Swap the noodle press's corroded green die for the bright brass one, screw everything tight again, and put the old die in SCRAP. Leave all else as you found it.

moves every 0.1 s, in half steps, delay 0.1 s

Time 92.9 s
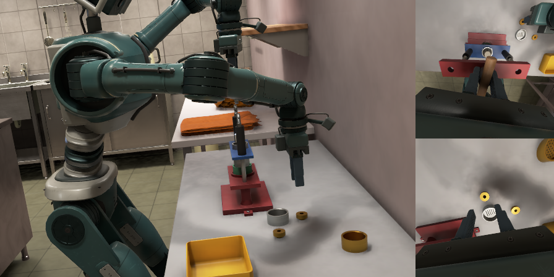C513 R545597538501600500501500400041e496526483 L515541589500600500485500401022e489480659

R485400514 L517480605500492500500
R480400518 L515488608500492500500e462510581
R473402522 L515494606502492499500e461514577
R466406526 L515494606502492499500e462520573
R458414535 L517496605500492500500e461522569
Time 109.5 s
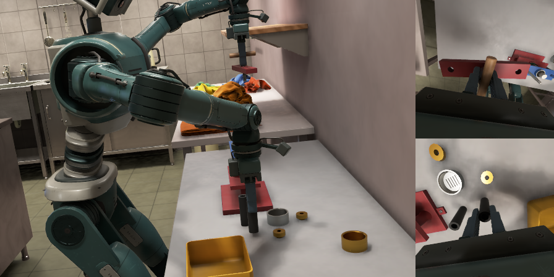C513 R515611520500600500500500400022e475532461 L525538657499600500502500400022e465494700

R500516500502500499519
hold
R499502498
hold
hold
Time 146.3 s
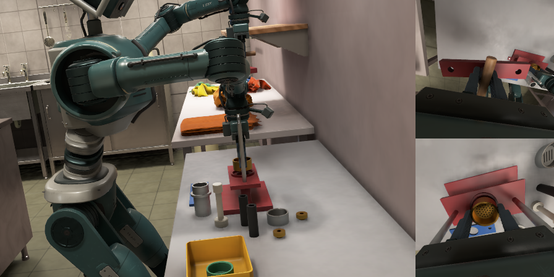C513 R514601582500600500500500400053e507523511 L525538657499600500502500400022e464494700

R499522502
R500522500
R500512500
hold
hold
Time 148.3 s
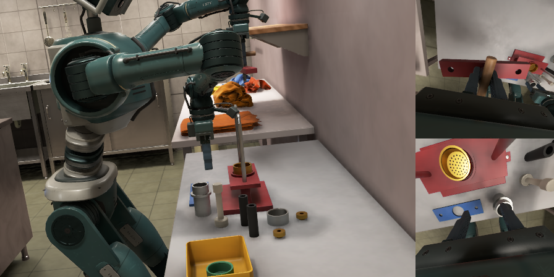C513 R488597570501600500501500400063e504518501 L525538657499600500502500400022e464493700

R473514447
R484520471
R492514488
hold
hold
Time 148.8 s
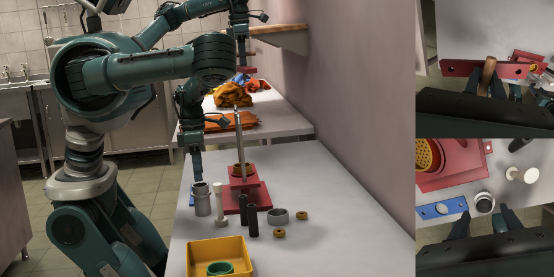C513 R484600562500600500500500400063e502519494 L525538657499600500502500400022e464493700

R500510500
R500522500
R500532500
R500534500
R498530501
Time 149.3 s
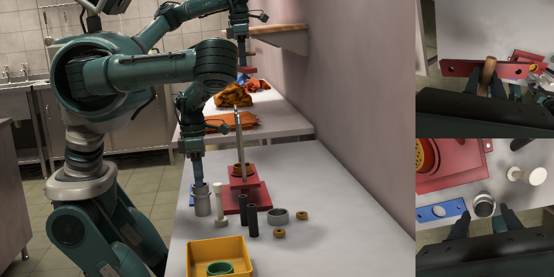C513 R484607562500600500500500400063e503523495 L525538657499600500502500400022e464493700

R498524501
hold
R499504498
hold
R500500500499500498460
R500500500499500498460
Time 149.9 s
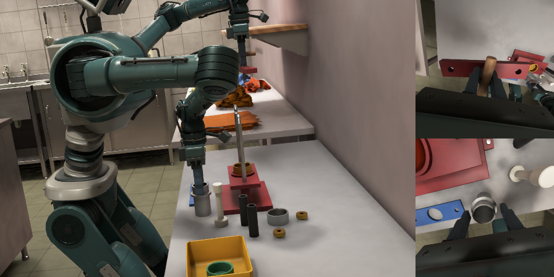C513 R483610562500600500500500400063e503526496 L525538657499600500502500400022e464493700

R500500500500498500460
R500500500500500500460
R500498500500500500460
R500498500500500500490
R500498500500500500490
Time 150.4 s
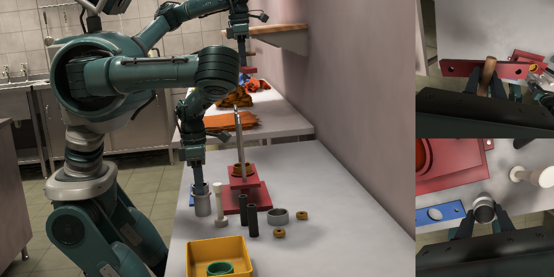C513 R484610562500600500501500400043e503526496 L525538657499600500502500400022e464493700

R500500500500500500490
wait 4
R500484500
R500466500
R502440501
R508418506
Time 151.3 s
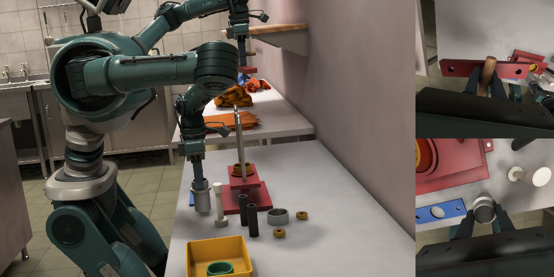C513 R484603562500600500501500400043e502521495 L525538657499600500502500400022e464493700

R520408513
R533410522e492440502
R550420532e496450516
R564434542e503466526
R575456552e511482539
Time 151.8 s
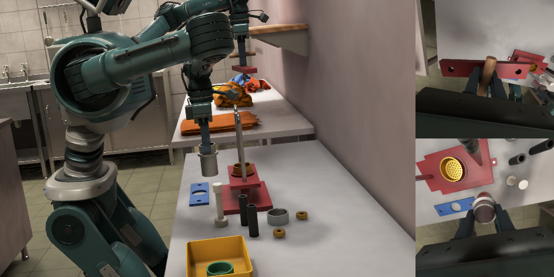C513 R495580569500600500501500400043e501508497 L525538657499600500502500400022e464493700

R580474555
R578492551
R568506543
R543520529
R520524513
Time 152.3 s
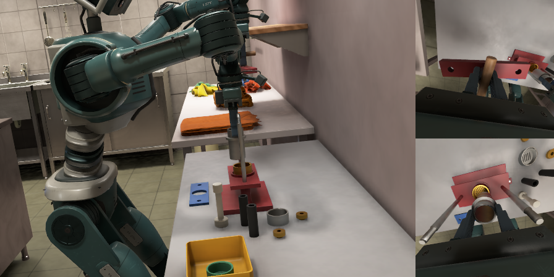C513 R513579581500600500501500400043e505510508 L525538657499600500502500400022e464493700

R505518503
hold
R500500500
hold
R500500500
R498508501
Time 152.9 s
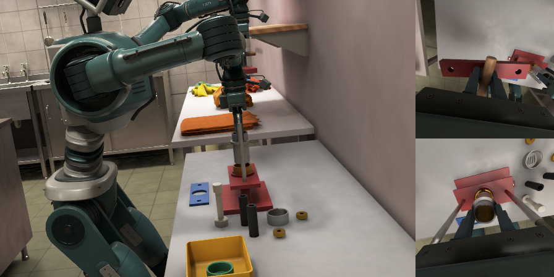C513 R514582582500600500501500400043e506511509 L525538657499600500502500400022e464493700

R498516501
R498518501
R498518501
hold
R500502500
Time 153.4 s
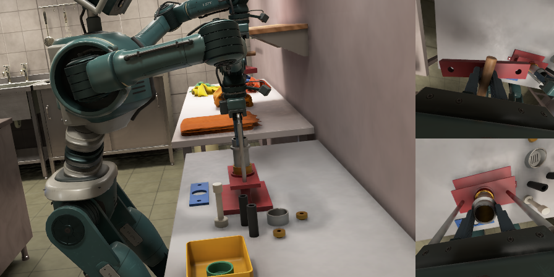C513 R513586582500600500501500400043e506513510 L525538657499600500502500400022e464493700

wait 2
R499506498
R499512498
R500514500
R498512501
hold
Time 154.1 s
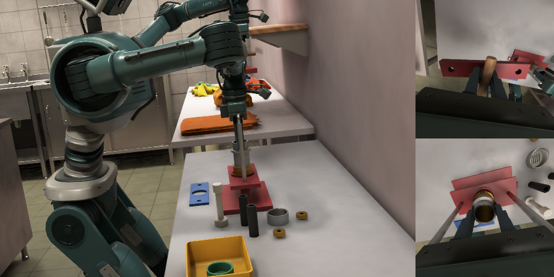C513 R513589582500600500501500400043e506515510 L525538657499600500502500400022e464493700

hold
R500500500
hold
R500502500500500500516
hold
R499500498
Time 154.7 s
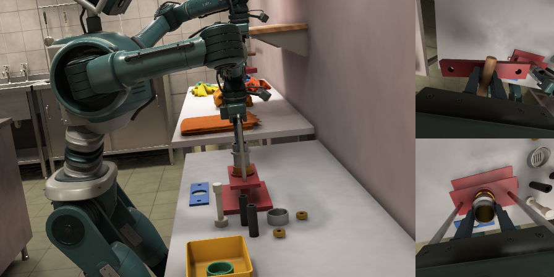C513 R513589582500600500501500400053e506515510 L525538657499600500502500400022e464493700

hold
R500496500
R500484500
R496470499
R473460499
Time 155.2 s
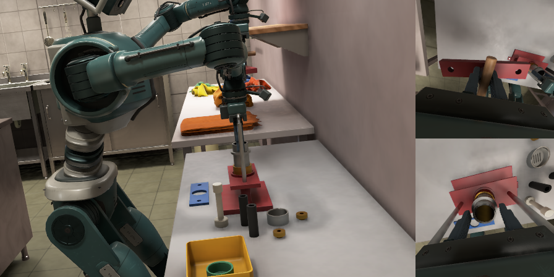C513 R513588582500600500501500400059e506515510 L525538657499600500502500400022e464493700

R449458502500500500516e493466498
R424472509e496470507
R406488520500502500500e500480531
R410498544500516500500
R425504565500536500500
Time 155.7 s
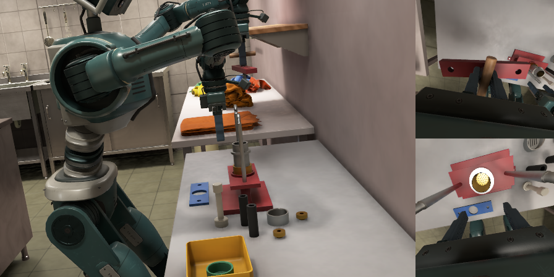C513 R495580585501600500499500400075e506507516 L525538657499600500502500400022e464493700

R438516577500560500500
R451534578500580500500
R465562562502594499500
R477586544502600499500e497534565
R485598527502600499500
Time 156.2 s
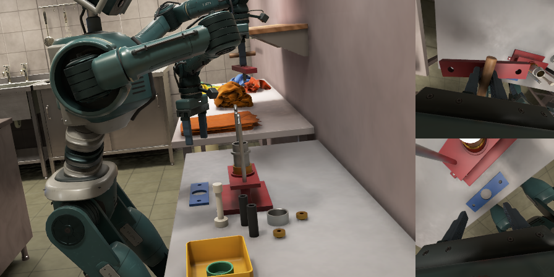C513 R481590604501600499436500423075e506512539 L525538658499600500502500400022e464493700

R492600517502596499500
R496598509502586499500
R497590505502572499500
R496568501502550499500
R500542500502530499500e499536502
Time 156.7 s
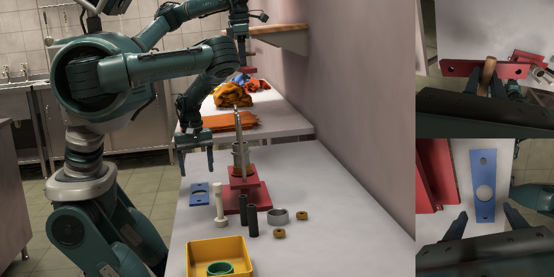C513 R480616607500600500400500490075e505526547 L525538657499600500502500400022e464493700

R500520500e499526498
Re501512496
R500500500500500500500
hold
R500500500
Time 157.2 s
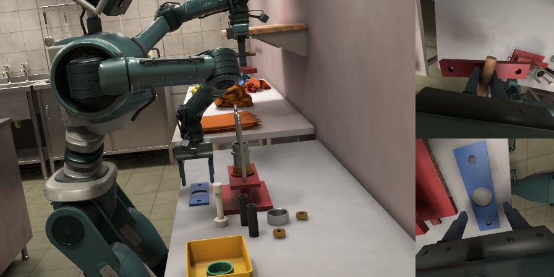C513 R480620607500600500400500499075e505530546 L525538657499600500502500400022e464493700

R500512500
R501526502e498530499
R501530502e496546495
R500528500499502498500e496538495
R500516500
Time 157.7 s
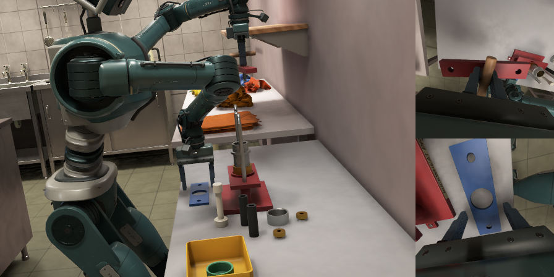C513 R480624608500600500400500499075e505535546 L525538657499600500502500400022e464493700

R500504500500500500500
R500500500
R500500500500500500460
R500500500500500500460
R500500500500500500460
